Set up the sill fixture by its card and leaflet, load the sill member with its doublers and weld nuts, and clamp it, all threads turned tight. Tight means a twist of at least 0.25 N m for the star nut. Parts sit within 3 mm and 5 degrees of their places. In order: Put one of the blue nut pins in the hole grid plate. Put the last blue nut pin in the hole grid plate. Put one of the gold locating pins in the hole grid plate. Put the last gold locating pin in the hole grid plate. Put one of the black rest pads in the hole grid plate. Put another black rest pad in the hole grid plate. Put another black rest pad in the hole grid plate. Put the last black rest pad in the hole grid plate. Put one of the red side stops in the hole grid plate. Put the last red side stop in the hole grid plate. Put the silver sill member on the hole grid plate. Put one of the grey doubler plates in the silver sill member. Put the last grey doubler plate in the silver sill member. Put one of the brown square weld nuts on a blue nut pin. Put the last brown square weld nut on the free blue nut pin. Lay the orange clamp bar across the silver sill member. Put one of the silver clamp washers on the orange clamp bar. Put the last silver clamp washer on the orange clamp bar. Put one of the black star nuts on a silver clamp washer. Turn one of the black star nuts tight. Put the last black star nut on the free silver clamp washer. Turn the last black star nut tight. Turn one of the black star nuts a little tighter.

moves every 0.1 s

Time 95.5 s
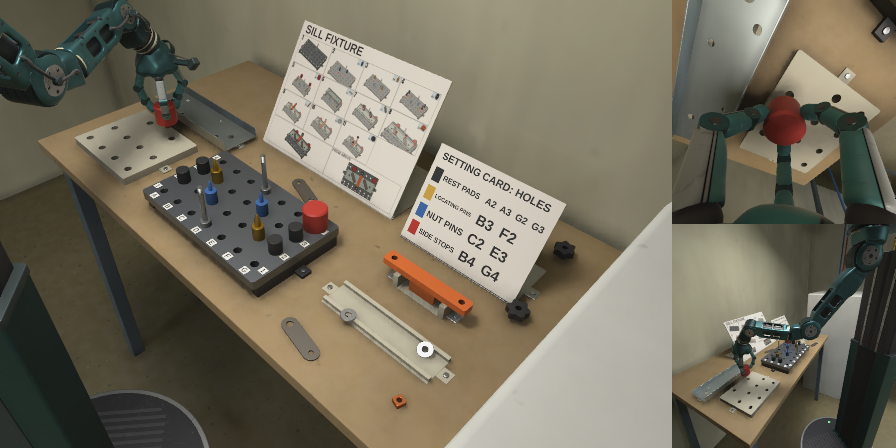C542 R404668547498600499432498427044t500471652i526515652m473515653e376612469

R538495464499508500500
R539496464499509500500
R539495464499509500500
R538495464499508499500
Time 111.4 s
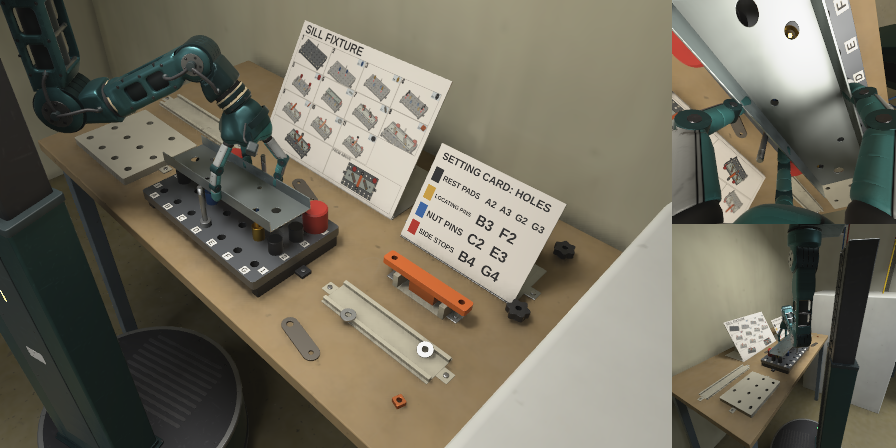C542 R464662470501600502403500526105t500448653i570540651m457525654e384626476

R501503501505501503500
R500506500
R500507500
R500508500
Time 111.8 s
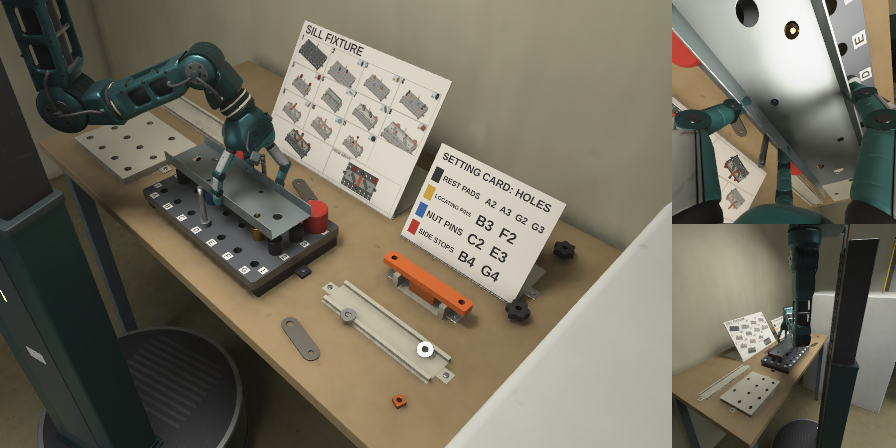C542 R465665471499600507404497527105t500448653i570540651m457525654e385626476

R499507500
R499507500
R499508500
R500507500
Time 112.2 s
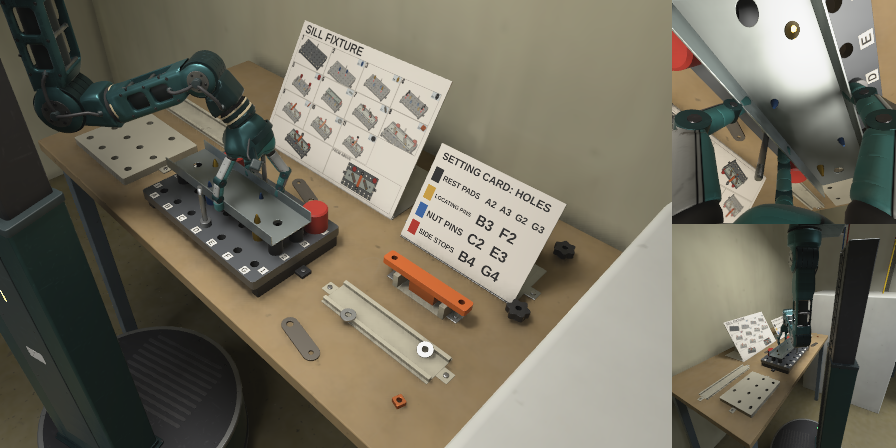C542 R465669471499600507404497527105t500448653i570540651m457525654e384626476

R500504500
R500503500500500500500t500514499i456474501
Rt500503502i466480504m511494500
R499500500t500483502i487492505m488507502
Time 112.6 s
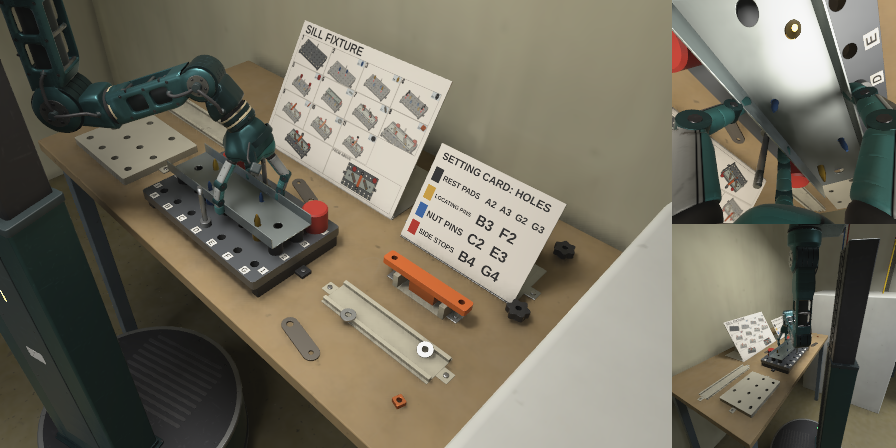C542 R465670471500600506404498527105t500448653i570540651m457525654e384626476

R500500500t500471500i501501502m473515499
R500500500t500471498i503502501m472516497
R500500500t500482497i504503500m476514494
R498500499t500491498i503502500m490506497
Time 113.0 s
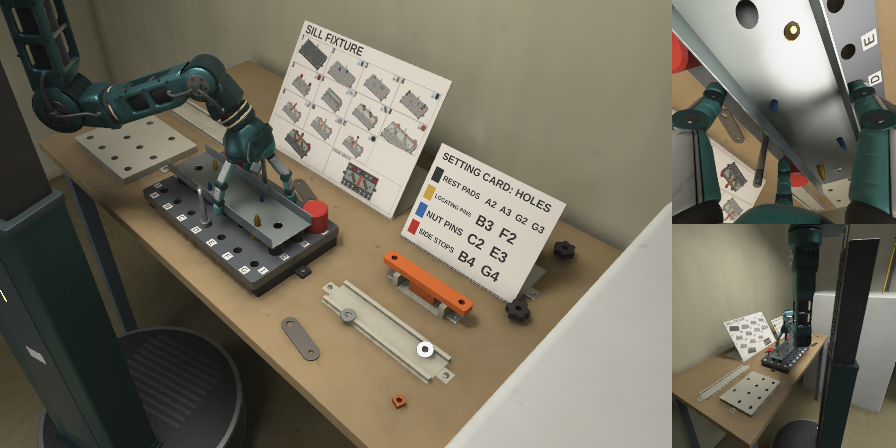C542 R465670470499600507404497527148t500418653i573542652m430541653e384626476

R497499498t500496499i501500500m497502499
R497499497t500499500
Rt500501500i499499500
hold
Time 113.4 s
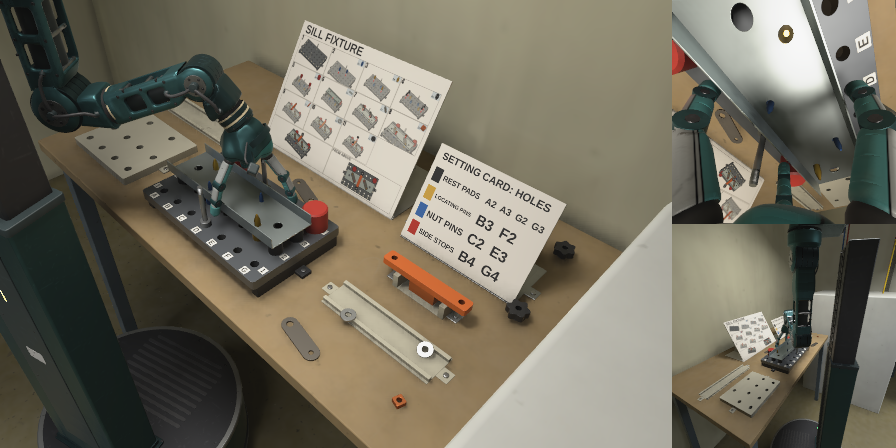C542 R463669470499600507404497527148t500415652i574542653m426543652e383626477

Rt500501500
hold
R500498500t500503500i497499500m503498500
R500489500t500508500i493496500m508495500
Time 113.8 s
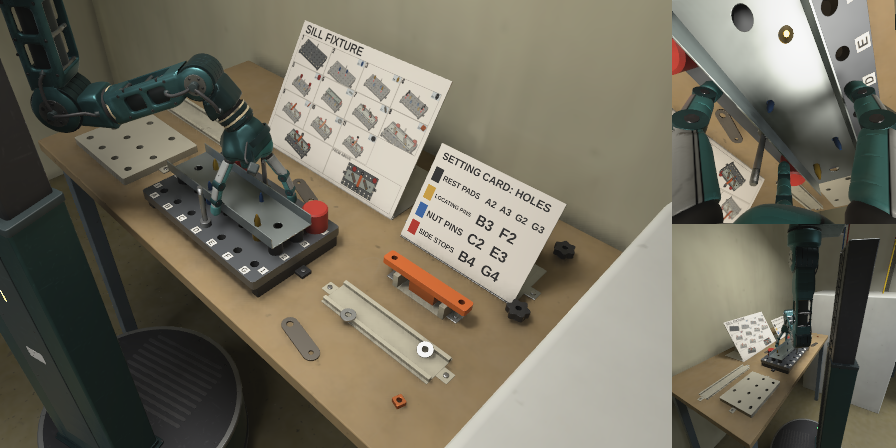C542 R464668470499600507404497527148t500417653i572541653m428542652e383626477

R501477501499501500500t500512500i490494500m511494500
R503466507496504499500t500511500i490494500m510494500
R504462514494508498500t500508500i490494500m510494500
R507468522493512497500t500505500i490494500m510494500
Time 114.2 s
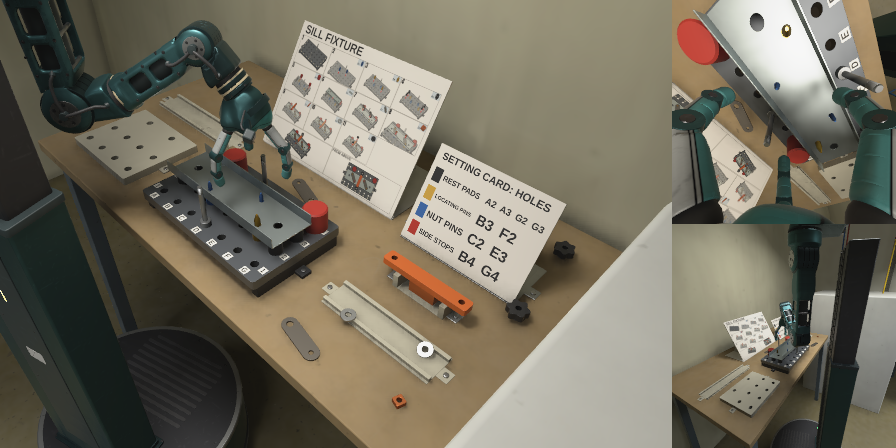C542 R465654473502600500406502535121t500430653i559534653m441534652e387626476

R509479527494514497500t500504500i490494500m511494500
R512490530494515497500t500505500i490494500m510494500
R514498531494515497500t500507500i490494500m511494500
R515504529494515496500t500508500i490494500m511494500
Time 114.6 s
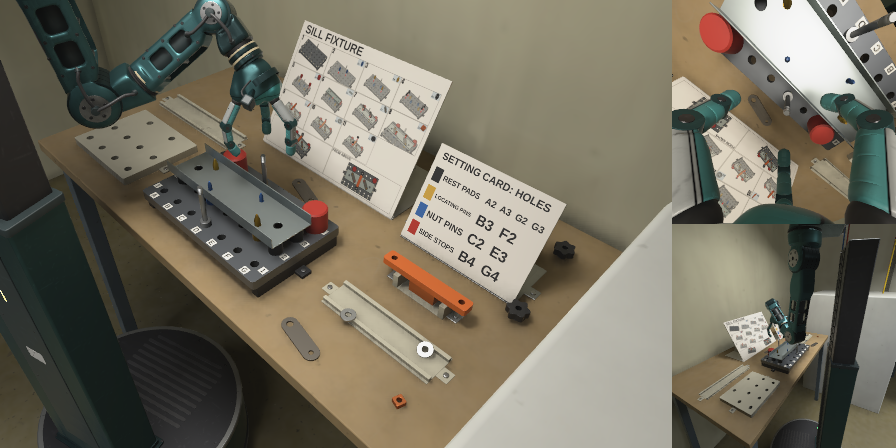C542 R469651484505600492415509551101t500436653i549528653m452528652e396625479

R516509527494514495500t500509500i490494500m510494500
R516516523494514494500t500509500i490494500m510494500
R516522520494514494500t500509500i490494500m510494500
R517527516494514493500t500509500i489494500m510494500
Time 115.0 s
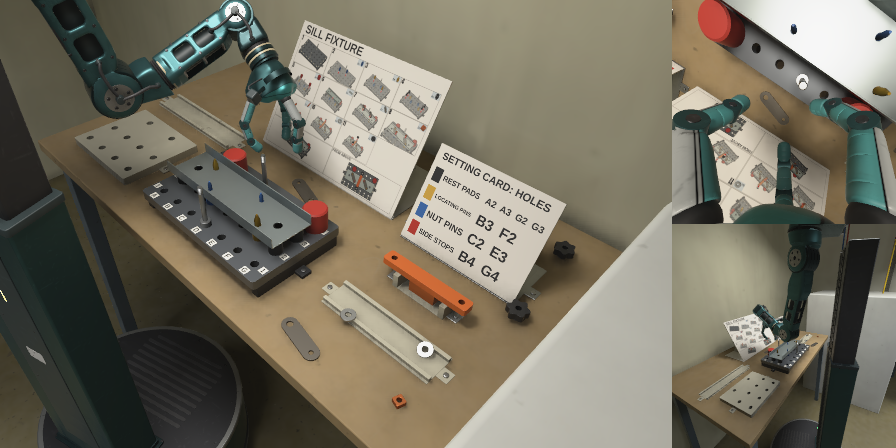C542 R477658494510597480430522568072t500448653i535520653m465520653e403624485

R517530513494513493500t500511500i489494500m510494500
R517532511494513493500t500512500i494497500m504497500
R516533511494513492500t500512500i495497500m504497500
R515534508494513492500t500513500i497498500m503498500
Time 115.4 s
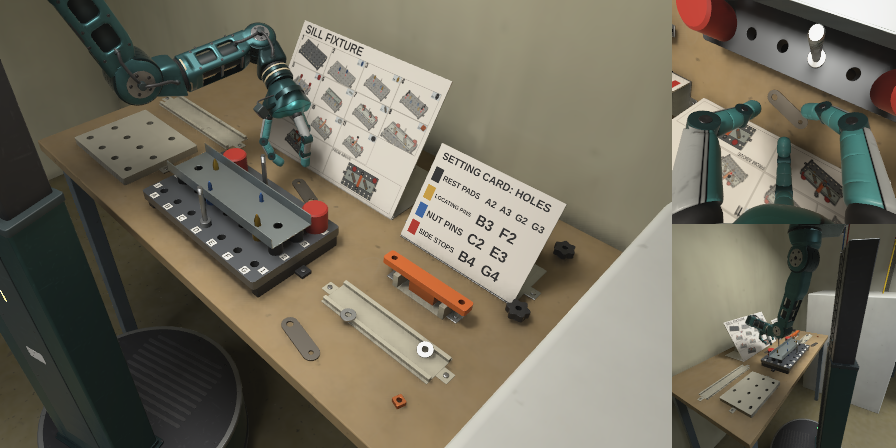C542 R484671498515593468447535577051t500462653i527516653m472516652e410621492

R513533506495512492500t500503499i495497499m504498499
R510526502496510493500t500510496i485491494m515491494
R506520500497507495500t500504500i499500500m501500500
R503511499499504497500t500508498i493496497m507496497
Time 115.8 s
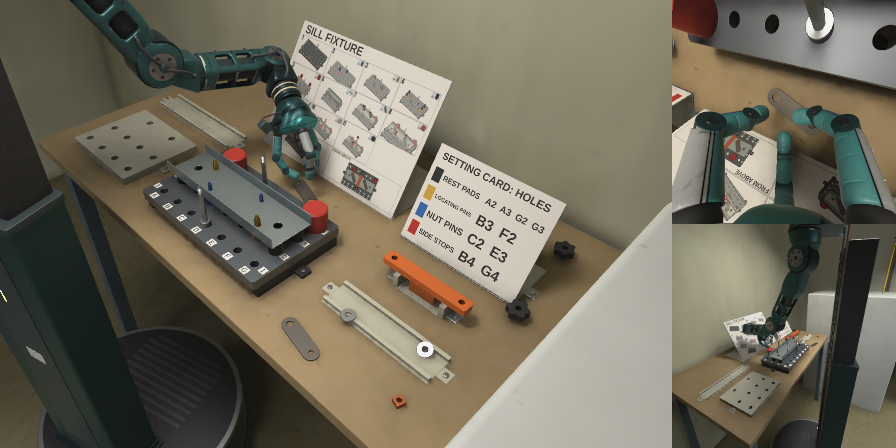C542 R488681499518590460461544581032t500471651i519511651m480511650e419616500

Rt500497502i507504503m493504503
Rt500500501i502501501m498501501
Rt500498501i506504502m494503502
hold
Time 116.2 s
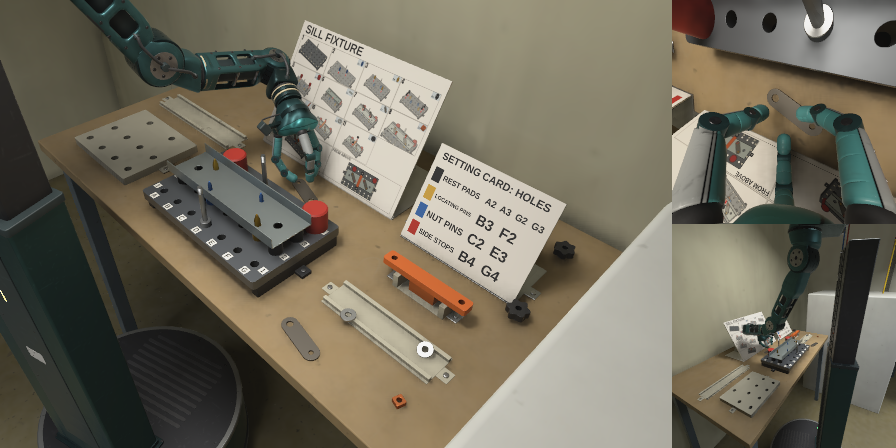C542 R488681499519590461462544582038t500471652i523513652m477513652e420616500

R500501500
R499504499498500500500
R498508498494500498500
R498511497494500497500
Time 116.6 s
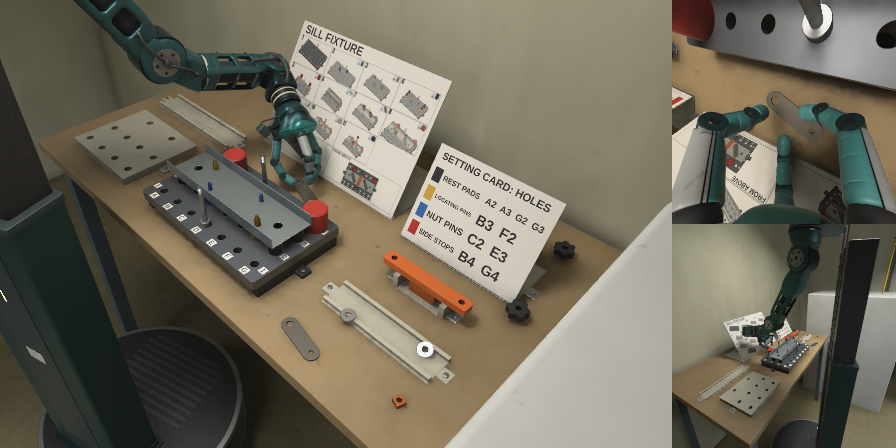C542 R488684498520587456463548579041t500471652i525514652m475514652e421615501

R500512496
R502511495
R502508495
R501505497t500504500i496497500m504498500
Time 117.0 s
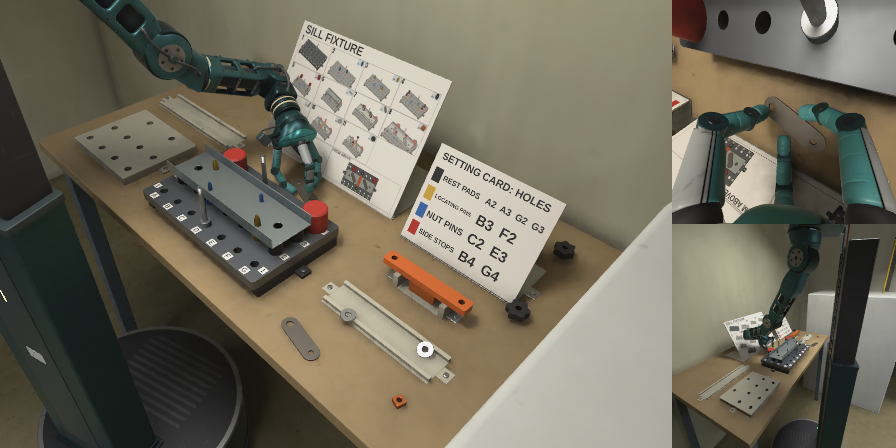C542 R488687496521587455463550579041t500471652i525514652m475514652e423613503

R501503499t500510500i491495500m509495500
Rt500511500i490494500m509495500
Ri494497500
Rt500502499i495497498m505497498
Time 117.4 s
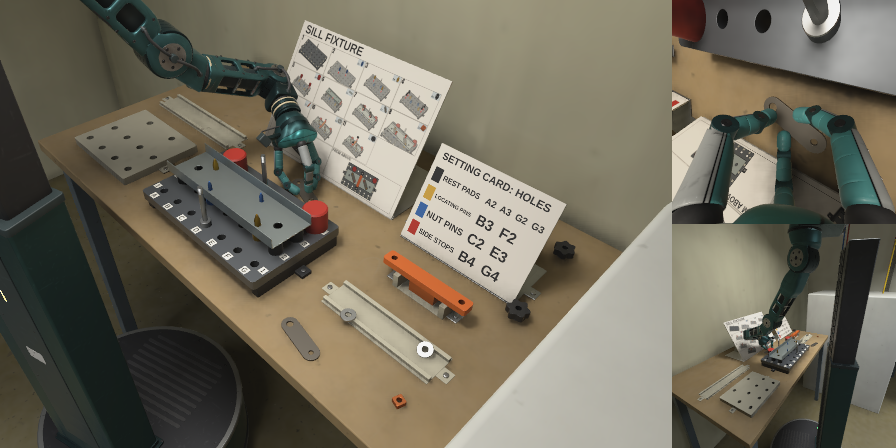C542 R488688496521587455464550579024t500482652i518511653m481511653e424613503

Rt500505497i489494494m510494495
Rt500509495i483490490m516491491
Rm517490491
hold
hold
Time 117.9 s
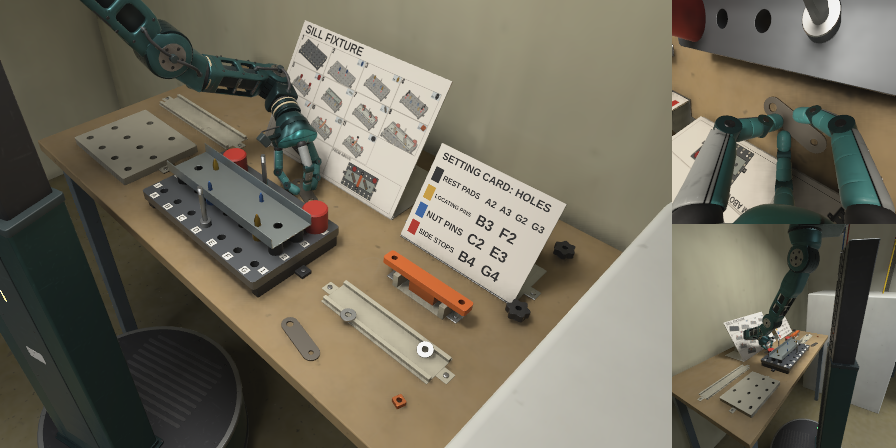C542 R488688496521587455463550579019t500490647i518511653m481511653e423613503

Rt500499500
Rt500499500
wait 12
R500493499
R500484497499502500500
R500473492499505500500
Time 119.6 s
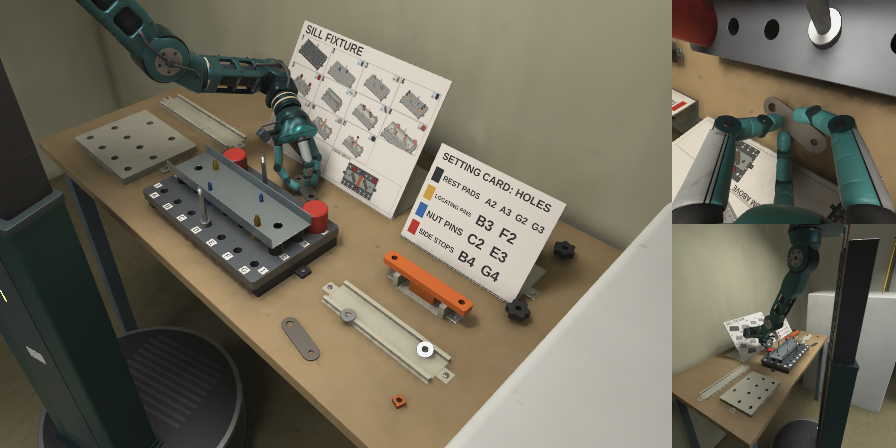C542 R488683495520587454465550579019t500490647i518511653m481511653e422614501

R500465485500509501500
R499459476501511501500
R498457470500512502500
R495459465500513502500
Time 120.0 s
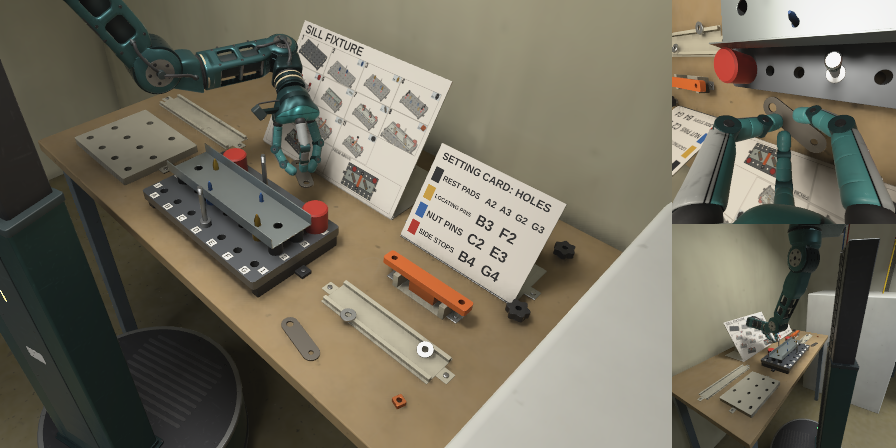C542 R488666485511587453476549584019t500490647i518511653m481511653e420617496

R491463463500513501500
R482474460499512500500
R474485458498511499500
R468495457498510498500
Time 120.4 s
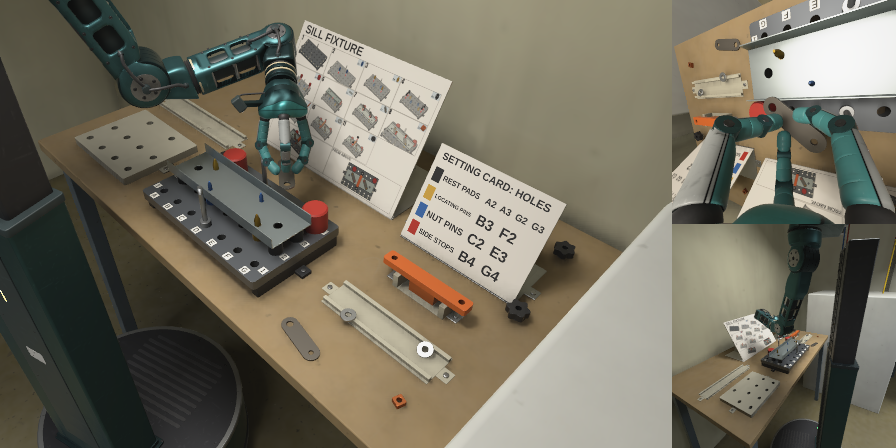C542 R479656468504587451491549587019t500490647i518511653m481511653e416620488

R467502459498509498500
R472509468498507498500
R481512478499506499500
R490509489499504499500
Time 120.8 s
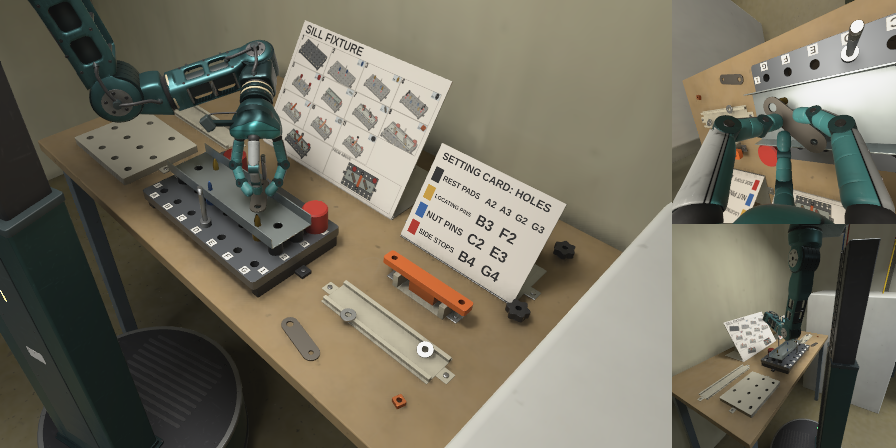C542 R469659456501587450500550587019t500490647i518511653m481511653e406624482

hold
R500501500
hold
hold
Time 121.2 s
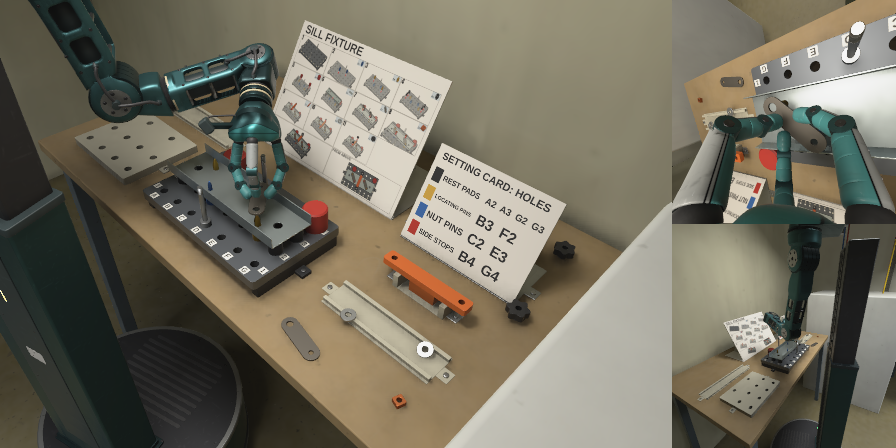C542 R468660455501586449502551586019t500490647i518511653m481511653e405624482

hold
hold
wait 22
R499501500501500500500
R499503500503500500500
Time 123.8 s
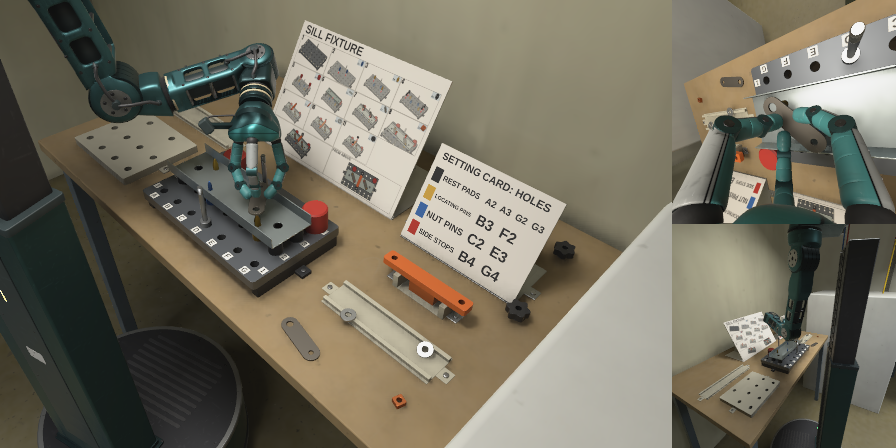C542 R468660455501586450502550586019t500490647i518511653m481511653e405624482

R499507500
R500509500
R500511500
R500511501
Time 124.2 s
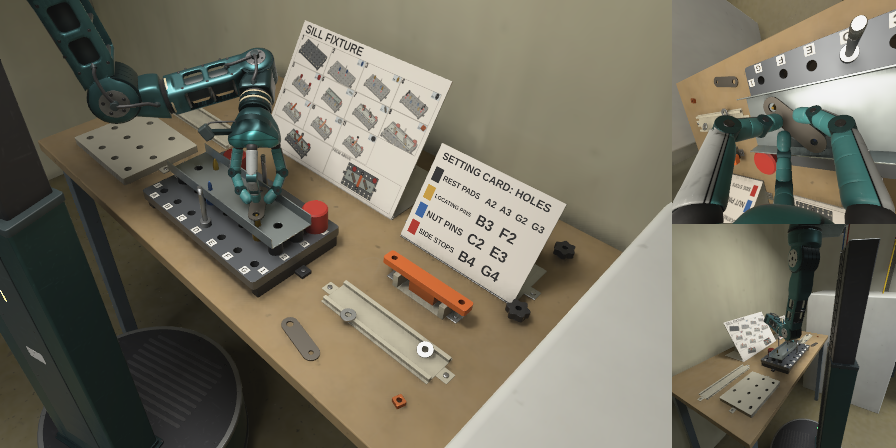C542 R468664455501588452502548588019t500490647i518511653m481511653e404624481

R500511500
R500510500
R500507500
Rm516491491
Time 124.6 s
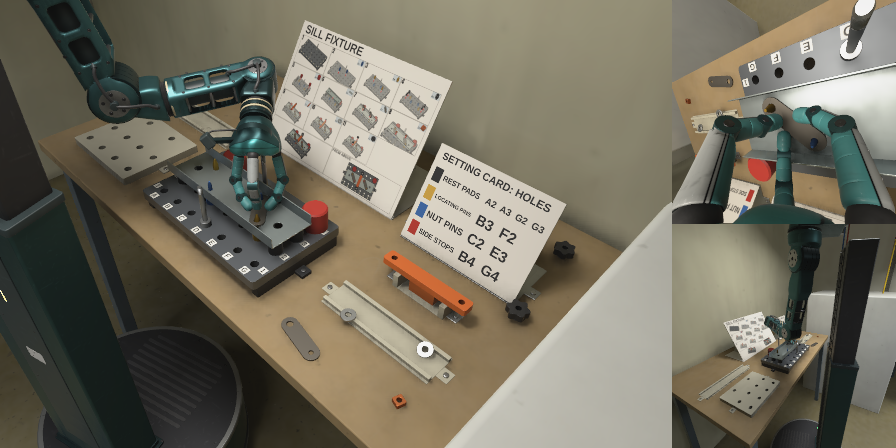C542 R468667455501587451502548587019t500490647i518511653m481511653e404624481

Rt500497502i488493494m512493494
R500499501t500490504i497498498m503498498
Rt500485505i504502500m497502500
R500498502t500487504i505503500m496502500
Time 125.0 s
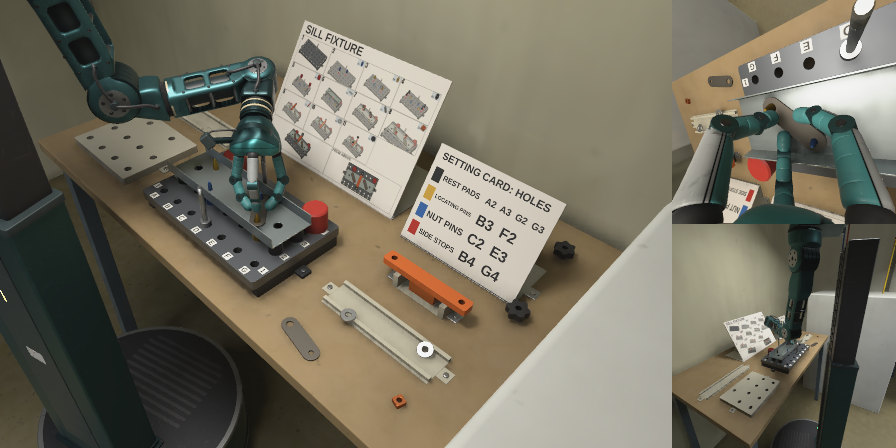C542 R468667456501587452502548587025t500481651i519511652m481511652e404624481

R500496503i506503500m495503500
R500495503i503502500
R500497502
hold
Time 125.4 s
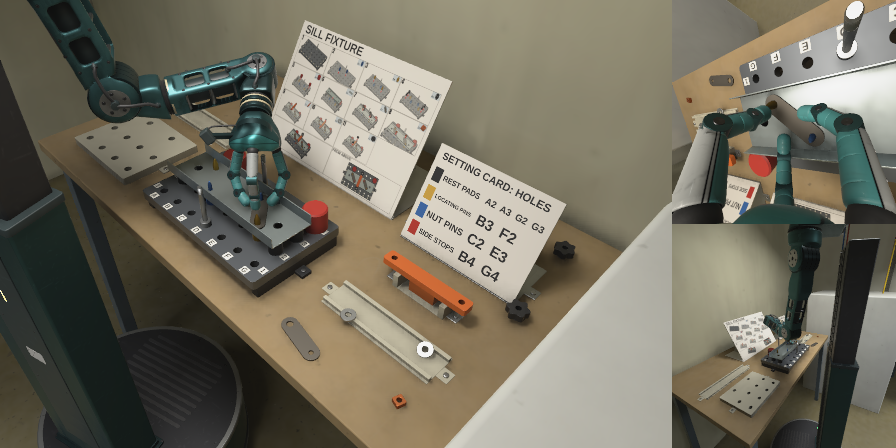C542 R468666457501588452502548588037t500474653i523513652m476514652e405624482

Rm501500500
hold
R500499500t500498500i502501500m498501500
R500489498500501500500m498501500
R500477496501501500500t500498500
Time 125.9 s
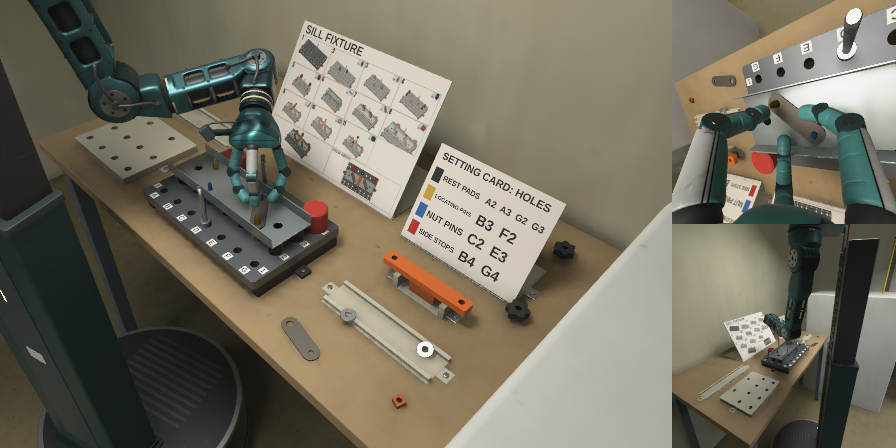C542 R468663456501588452502548588040t500472653i525514653m475514652e405624482

R502467490502503499500
R503461484503504498500
R503459479503504498500
R503460479502504498500
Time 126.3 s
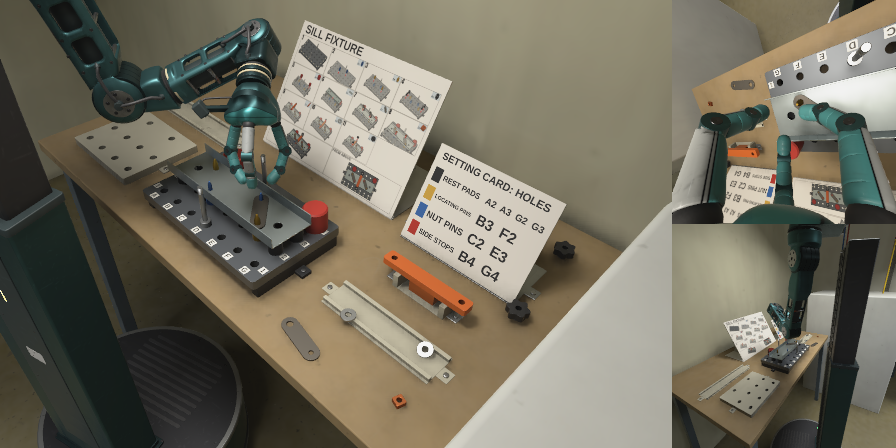C542 R469646449501590456508544589041t500471653i525515653m475514652e408623480

R502467482502504498500
R502476487
R501488493500501499500
R500496498
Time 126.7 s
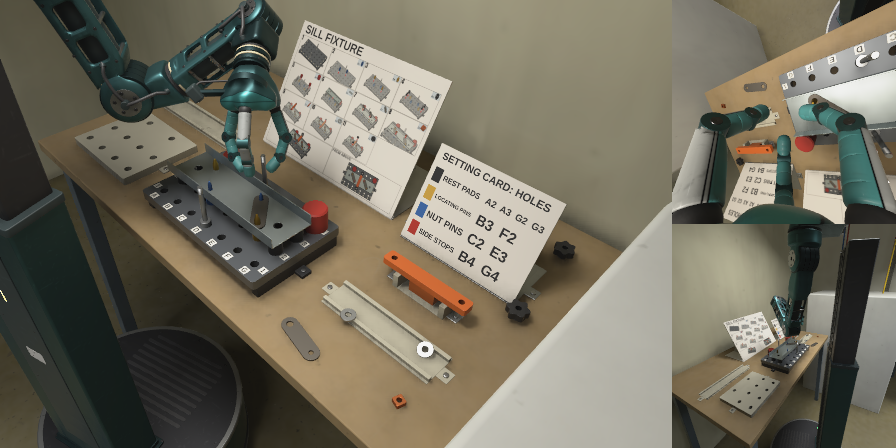C542 R470638445501590457511542590041t500471653i525515653m475514652e412622479

hold
hold
hold
hold
B499500502
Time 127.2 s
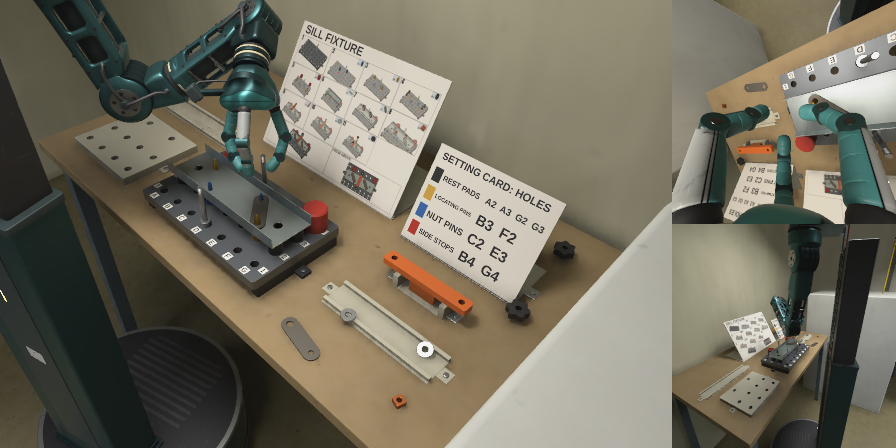C542 R470638445501590457511543590041t500471653i525515653m475514652e412622479

B497500507
B495500515
B492500523
B489500531
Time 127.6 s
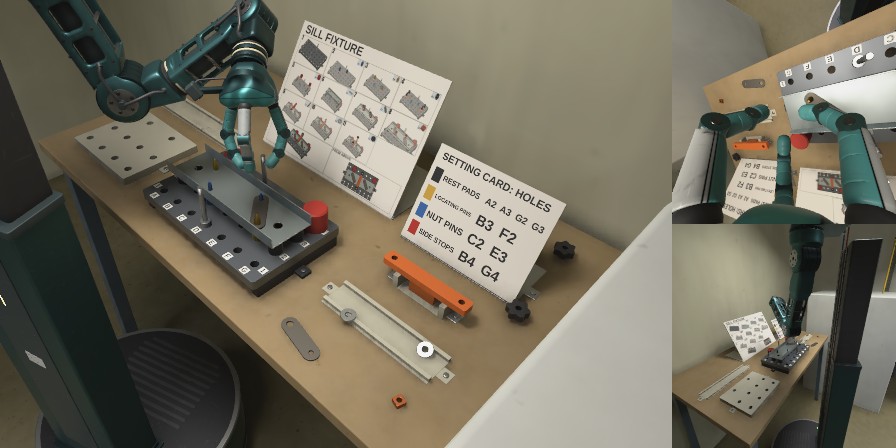C542 R470638447503590457507543590041t500471653i525515653m475514652e410622479

R500500500 B486500537
B484499543
B482499551
B479499557
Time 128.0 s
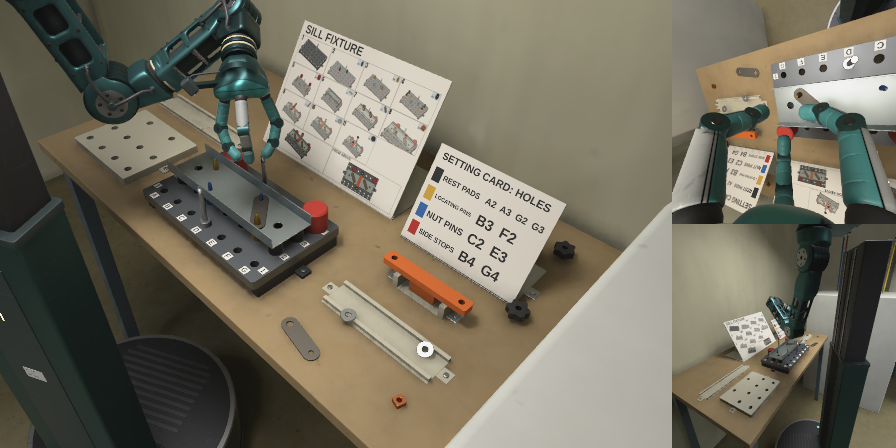C542 R467638455510590458493543590041t500471653i525515653m475514652e405622477

B477499562
B476499567
B475498573
B473498578
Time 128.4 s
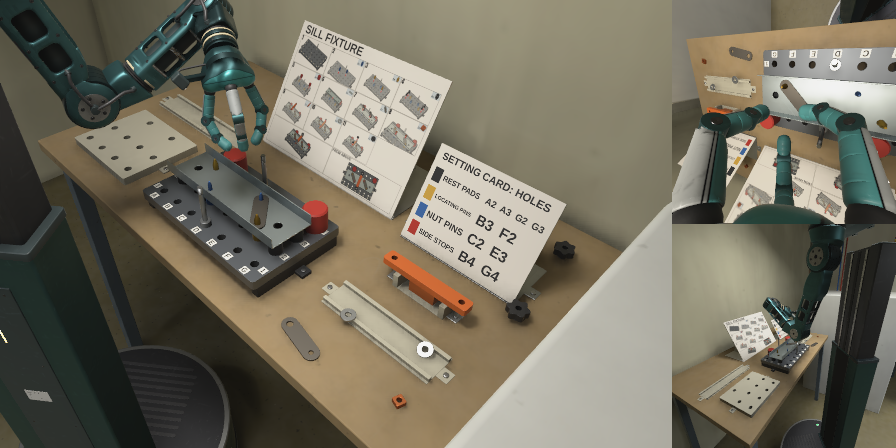C542 R462637465519590461474543587041t500471653i525515653m475514652e396622473

R500501501 B472498579
B471498580
B471498583
B471498584
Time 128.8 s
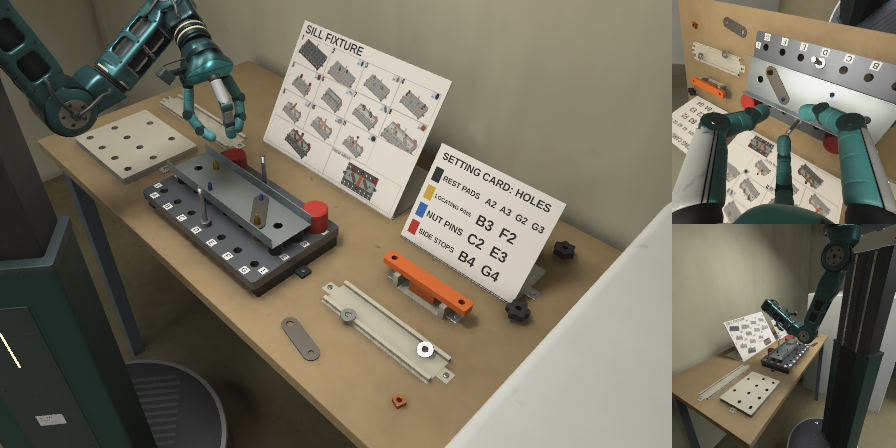C542 R454638473527590466457543579041t500471653i525515653m475514652e388622466

B471498584
B471498582
B472498581
B473498579
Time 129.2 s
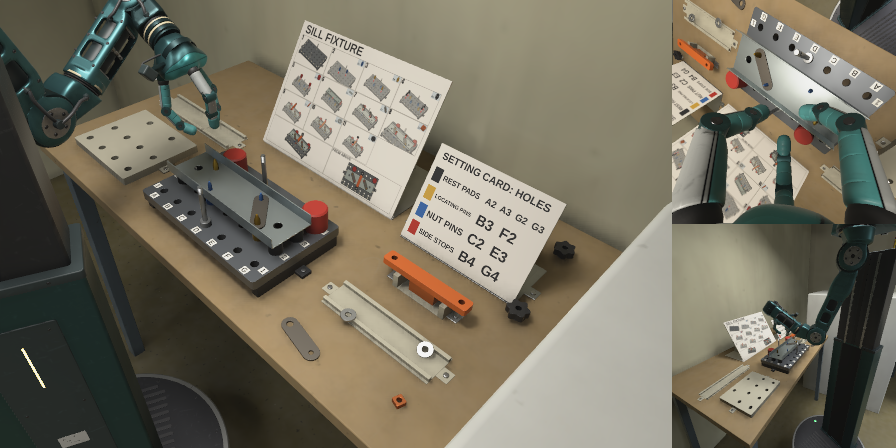C542 R443638480535590474437543564041t500471653i525515653m475514652e381622457

B474498576
B475498572
B477498567
B479499561
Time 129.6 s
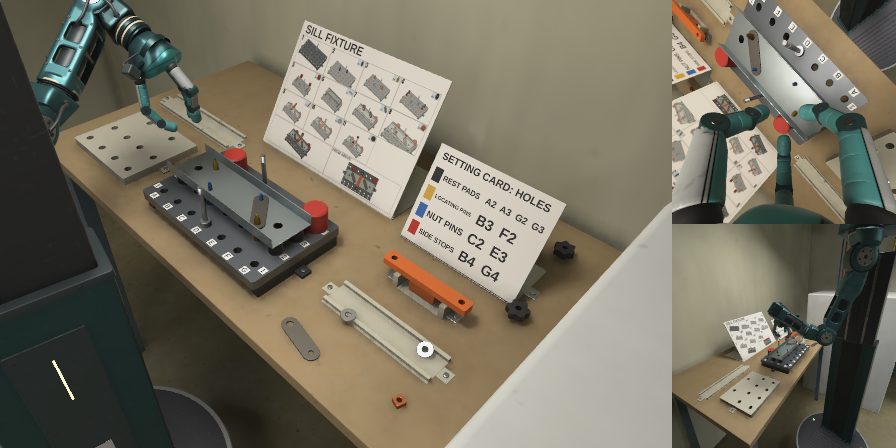C542 R433638484540590482425543550041t500471653i525515653m475514652e377622448

B481499556
R500500500 B483499550
B485499544
B488499535
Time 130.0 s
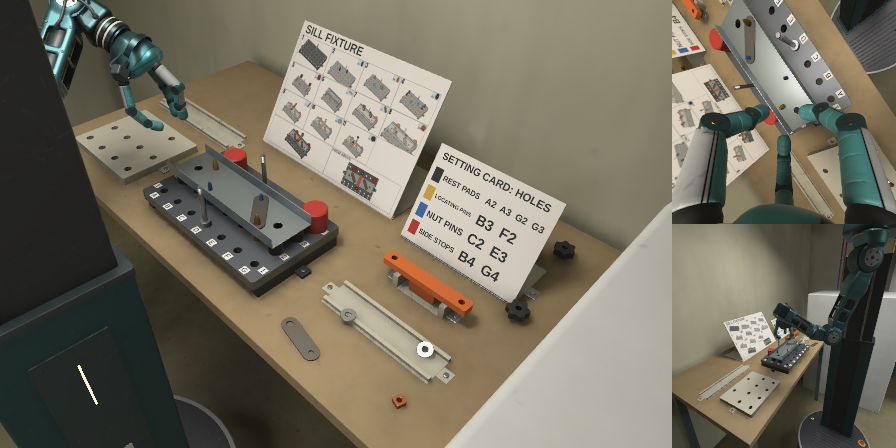C542 R426637485542590488419543539041t500471653i525515653m475514652e375622441

R501501500 B491499528
B494499520
B497499513
B498499504
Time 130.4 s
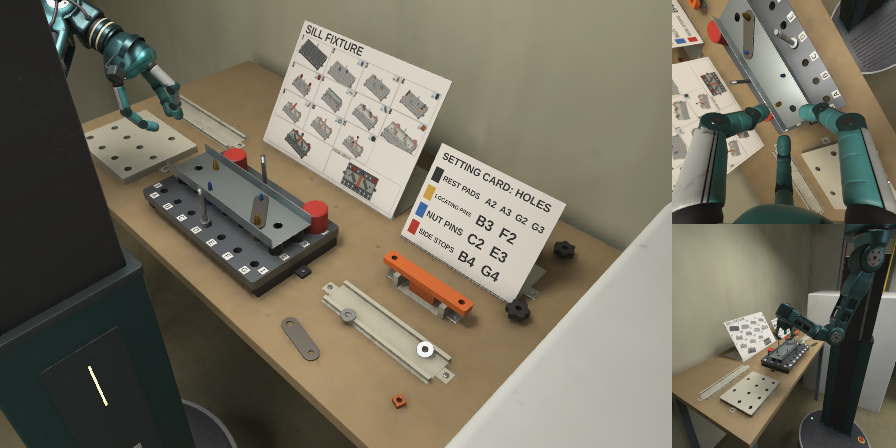C542 R424638485542590490417543535041t500471653i525515653m475514652e375622439

B495499494
B488500482
B480500469
R504500497 B473501456
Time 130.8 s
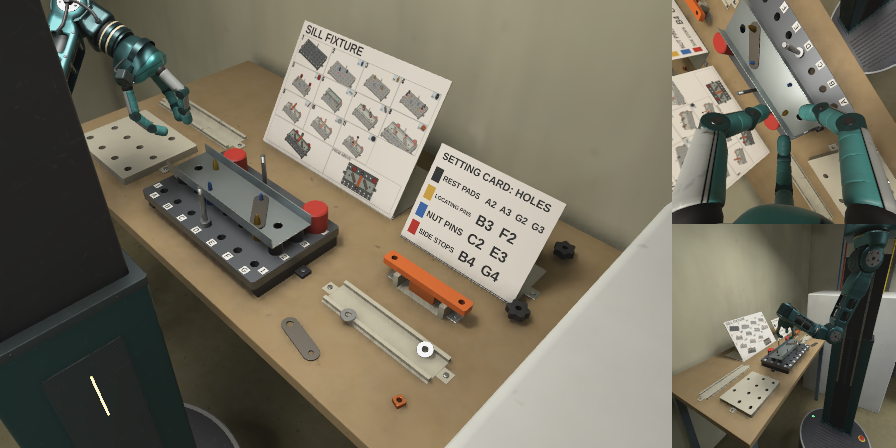C542 R431638480542590488419543539041t500471653i525515653m475514652e380622436

B466501445
B460502434
B455503426
R500500499 B451504419
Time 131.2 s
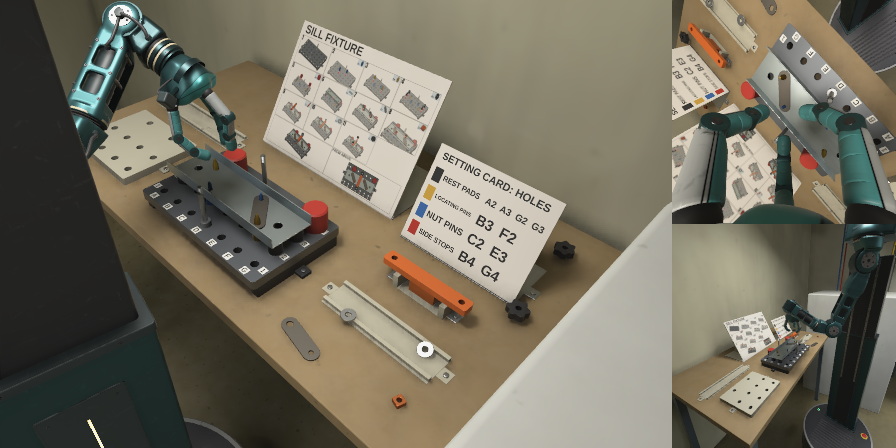C542 R457638457539590481427543553041t500471653i525515653m475514652e396622424

B448505416
B446505414
B444506413
B443506413
